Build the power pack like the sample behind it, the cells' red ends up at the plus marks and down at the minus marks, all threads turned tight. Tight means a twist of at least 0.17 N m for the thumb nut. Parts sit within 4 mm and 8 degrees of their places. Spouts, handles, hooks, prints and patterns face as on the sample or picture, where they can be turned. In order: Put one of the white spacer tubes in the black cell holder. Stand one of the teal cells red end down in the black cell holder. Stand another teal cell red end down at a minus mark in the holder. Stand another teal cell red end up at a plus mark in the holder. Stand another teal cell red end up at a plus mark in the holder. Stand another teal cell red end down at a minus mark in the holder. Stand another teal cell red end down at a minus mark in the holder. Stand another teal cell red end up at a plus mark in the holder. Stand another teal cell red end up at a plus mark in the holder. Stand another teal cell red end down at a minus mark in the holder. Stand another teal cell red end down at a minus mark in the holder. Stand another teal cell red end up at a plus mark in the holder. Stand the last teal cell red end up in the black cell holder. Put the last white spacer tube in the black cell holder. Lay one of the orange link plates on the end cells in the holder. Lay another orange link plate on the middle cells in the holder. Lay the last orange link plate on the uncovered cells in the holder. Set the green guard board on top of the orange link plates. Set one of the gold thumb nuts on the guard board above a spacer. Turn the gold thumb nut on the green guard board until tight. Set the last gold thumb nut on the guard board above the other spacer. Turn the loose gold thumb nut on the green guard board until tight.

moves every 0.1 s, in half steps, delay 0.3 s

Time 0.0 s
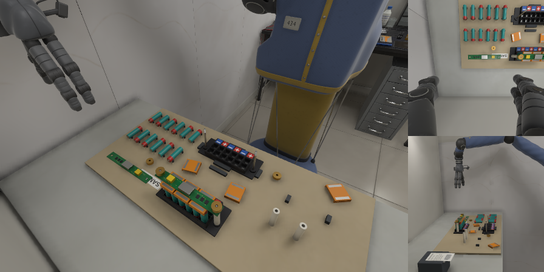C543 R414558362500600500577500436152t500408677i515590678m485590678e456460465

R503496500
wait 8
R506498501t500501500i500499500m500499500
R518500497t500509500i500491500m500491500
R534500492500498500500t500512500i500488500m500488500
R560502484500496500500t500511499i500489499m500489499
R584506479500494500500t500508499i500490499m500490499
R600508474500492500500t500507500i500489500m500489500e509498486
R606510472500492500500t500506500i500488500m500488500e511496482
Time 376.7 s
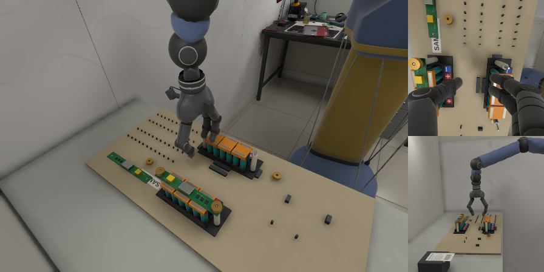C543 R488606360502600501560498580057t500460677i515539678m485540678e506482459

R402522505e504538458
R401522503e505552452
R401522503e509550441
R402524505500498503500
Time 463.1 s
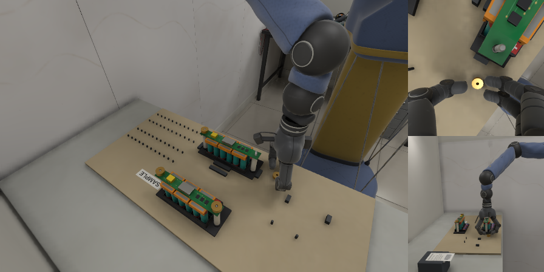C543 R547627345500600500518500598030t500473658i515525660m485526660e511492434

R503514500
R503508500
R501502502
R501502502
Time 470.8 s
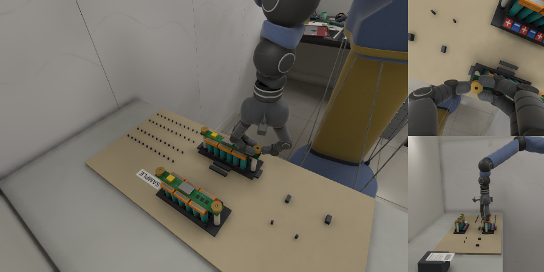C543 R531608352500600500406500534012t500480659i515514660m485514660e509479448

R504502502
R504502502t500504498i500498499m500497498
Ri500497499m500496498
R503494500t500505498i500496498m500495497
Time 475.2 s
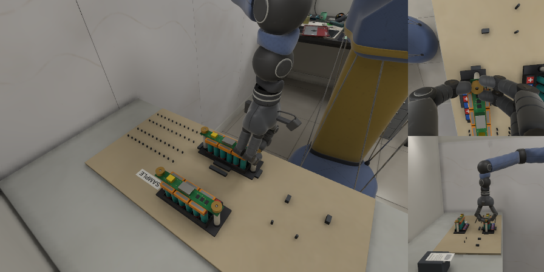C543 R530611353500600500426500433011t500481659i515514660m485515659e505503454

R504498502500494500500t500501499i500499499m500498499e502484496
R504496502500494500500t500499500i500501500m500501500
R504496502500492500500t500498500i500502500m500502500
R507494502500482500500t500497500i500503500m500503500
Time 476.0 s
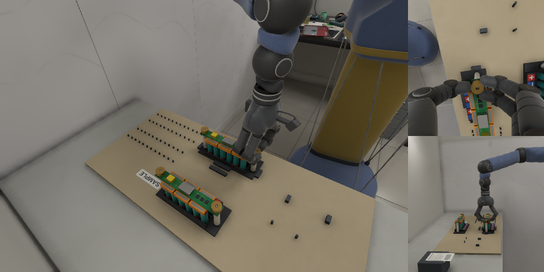C543 R531611353500600500428500431016t500479659i515518660m485518660e505501454

R500494500498406501500i500501500
R498496501500404500500i500499500m500499500
R498496501500404500500t500501500e502488493
R500498500500406500500
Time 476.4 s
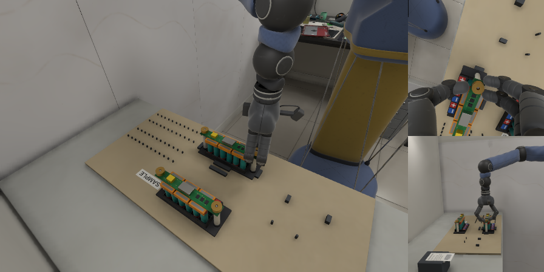C543 R531610353500600500474500403025t500476659i515523660m485524660e505498454

R502496499498406501500
R502498499498404501500e502492496
R500496500500406500500
R500496500500406500500
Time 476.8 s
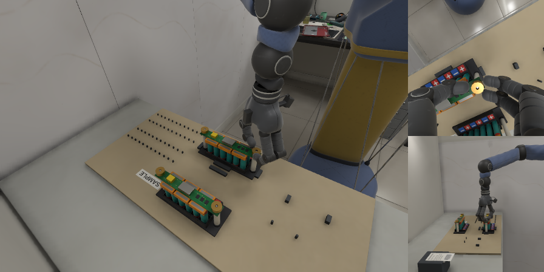C543 R530610353500600500552500415024t500476659i515523660m485523660e505496453

R502496499500404500500e502486496
R502496499500406500500
R503496498500406500500
R503496498498404501500e502488496
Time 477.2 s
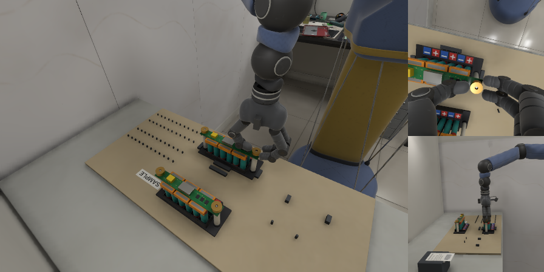C543 R530610353500600500593500462024t500476659i515522660m485523660e506494453

R504498499498404501500
R504496499500404500500
R504496499500406500500e504486492
R504496499500406500500
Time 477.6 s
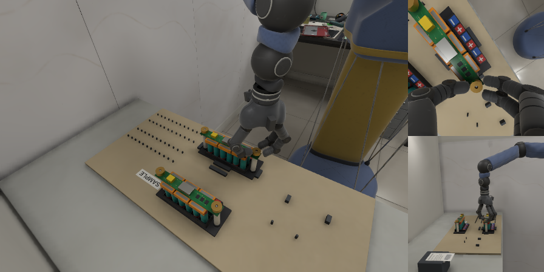C543 R530610352500600500595500532024t500476659i515522660m485523660e506490451

R504496499500406500500
R504496499500406500500e502488496
R504496502500404500500
R504496502500404500500e504484495
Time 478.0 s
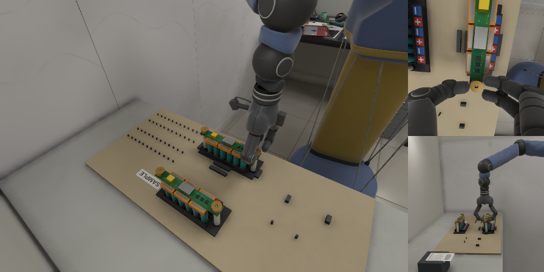C543 R531610352500600501542499591024t500476659i515522660m485523660e507486450

R506498501499406498500
R506496501499406498500e503484498
R505498504500404500500
R504496502498404501500
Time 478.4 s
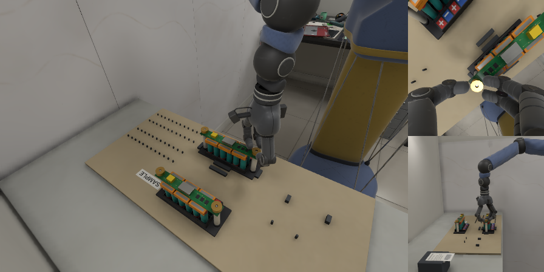C543 R531610352500600501480499598024t500476659i515522660m485523660e508483449

R504496502498406501500e505484496
R502496503500406500500
R502496503500406500500
R502496503500416500500
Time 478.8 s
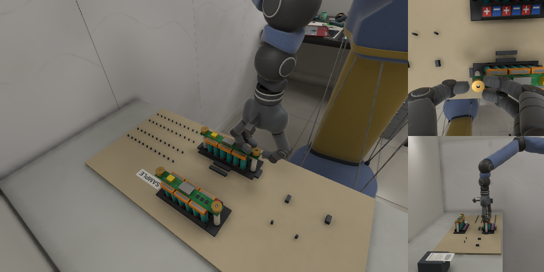C543 R531610352500600500420500560024t500476659i515522660m485523660e509479448

R504496502500452500500e502492496
hold
hold
hold
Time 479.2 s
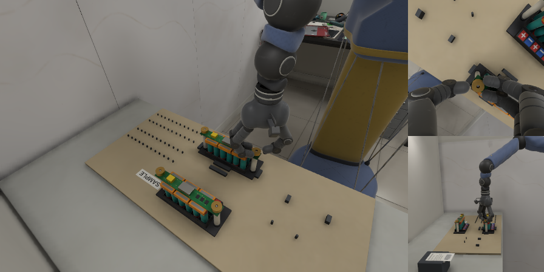C543 R531610353500600500400500496024t500476659i515522660m485523660e510476447

R500498500500502500500t500504500i500495500m500495500
hold
R501498502500502500500t500504500i500495500m500495500
R503498500t500503500i500495500m500495500
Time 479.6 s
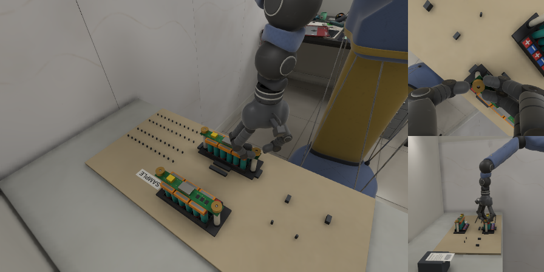C543 R531610353500600500400500490023t500476659i515522660m485523660e510475447

Rt500498500i500500499m500495500
R503498500500506500500t500499500i500499500m500499500
R503498500500542500500t500501499i500498499m500499499
R504498499500580500500t500504498i500496498m500497498e495518504
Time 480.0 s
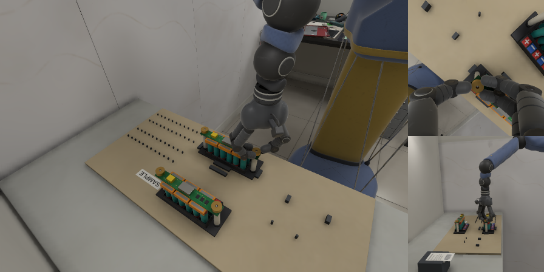C543 R531610353500600500400500491014t500480659i515518660m485517660e510475447

R503498498500596500500t500505498i500496498
R503496498501598502500t500504498i500496498m500496498
R502496499501600502500t500504498
R502496499500600500500e493522508
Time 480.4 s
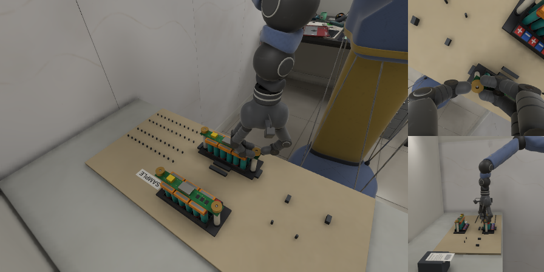C543 R531610352500600500402500522014t500480658i515517660m485516660e510477447

R502496499500598500500t500505498i500494498m500494497
R500496500501598502500m500494498
R500496500501600502500e495520504
R500496500501598502500
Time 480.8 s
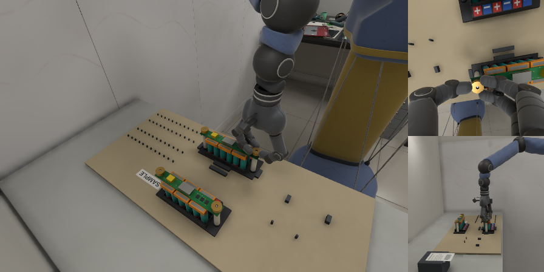C543 R531610352501600500443500582012t500481658i515516660m485516660e509481448

R501498502500596500500
R501498502500594500500e496518505
R501498502501594502500
R501498502501596502500
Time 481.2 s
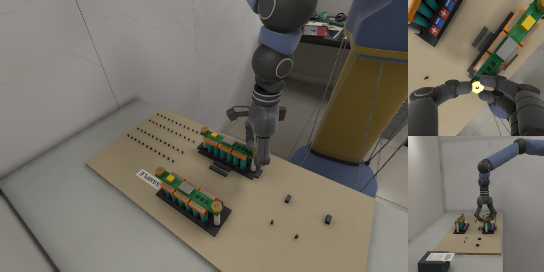C543 R530610352500600500514499599012t500482658i515516660m485516660e508485449

R501498502500596500500e496518505
R502498503500594500500
R502496503501594502500
R502498503501594502500
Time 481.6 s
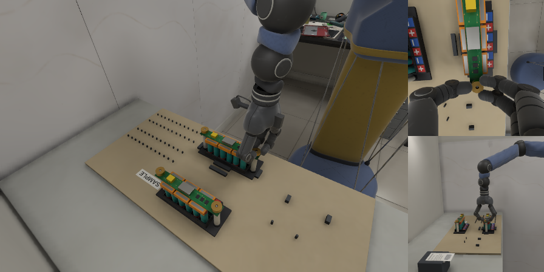C543 R530610352500600500576500565011t500481658i515516660m485515660e507489451

R502498503500596500500e496516508
R504498505500596500500
R504498505500596500500
R505498504500594500500e498516504
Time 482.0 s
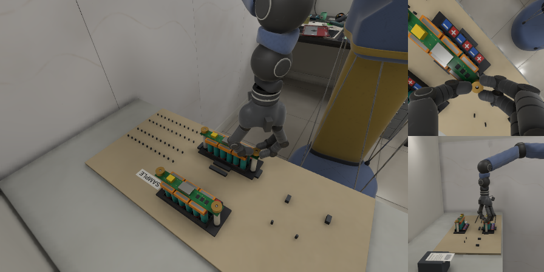C543 R530610352500600500600500500011t500481658i515515660m485515660e506493452

R505498504500594500500
R505498504500594500500
R505498504500594500500e498514504
R507498502502596499500
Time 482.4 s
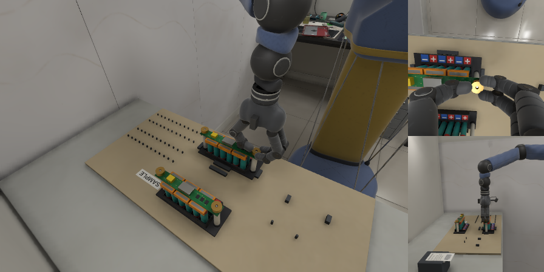C543 R530610353500600500575500434011t500481658i515515660m485515660e505495453

R507498502502596499500
R507498502501594502500e498514501
R507498502501594502500
R507498500500596500500e500512497
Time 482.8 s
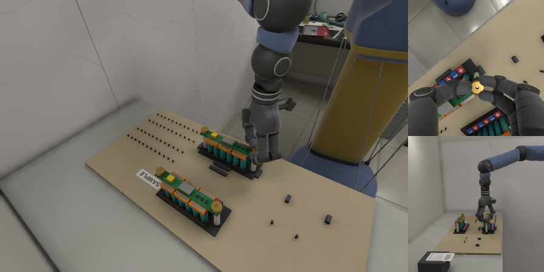C543 R530610353500600500514500401011t500481658i515515660m485515660e505498454

R507498500500596500500
R507498500500582500500
R506498501500546500500
R506498501500514500500
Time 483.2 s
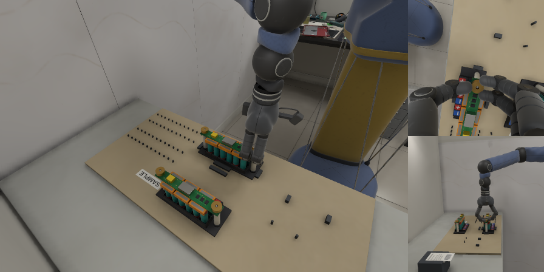C543 R530610353500600500438500422011t500481658i515515660m485515660e505501454

hold
hold
R503496500500500500500
hold
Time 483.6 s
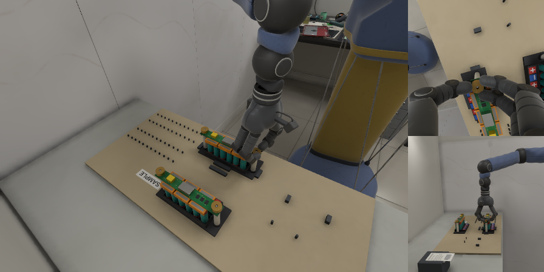C543 R531610353500600500417500444011t500482658i515515660m485516660e505502454

hold
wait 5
R504498502500498500500t500504498i500496498m500496497
R506498501500494503500t500502499i500498499m500498499e500490497
R507496502500482503500t500499500i500501500m500501500e502484496
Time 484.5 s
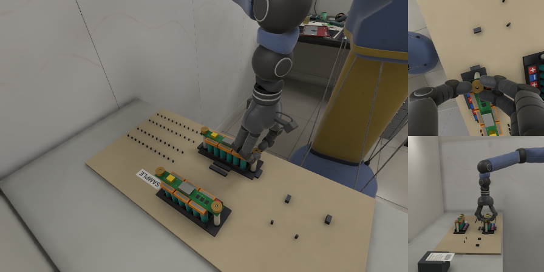C543 R531610353501600500417500444011t500481658i515515660m485515660e505502454

R508494501500468500500t500498500i500502500m500502500
R507494502500442500500t500496500i500502500m500503500
R504496502500416500500t500495500i500503500m500503500
R503496500500404500500t500497500i500505499m500504499e500492497
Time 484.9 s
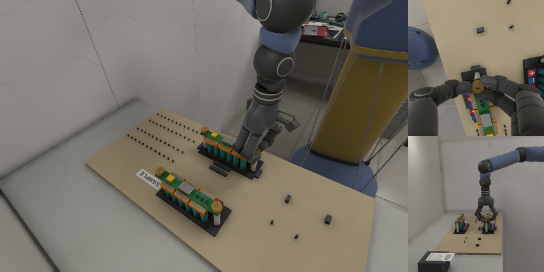C543 R531610353500600500423500436014t500481658i515517660m485517660e505500453

R503496500500402500500m500504499
R501498502500402500500i500502500e500490500
R498498501500402500500m500501500
R497496500500402500500m500499500e502488496
